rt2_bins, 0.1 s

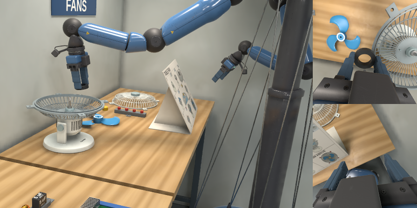R 335 -151 1026, 54 14 -83, 25 -97 0, 94. L 430 674 1054, -8 -15 -99, -47 88 -9, 49. Base. Camera -727 1434 1376, 67 -69 -27, -70 -71 8

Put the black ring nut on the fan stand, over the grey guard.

0 128 128 128 128 128 128 0 115 145 131 134 126 143 156 128 128 128
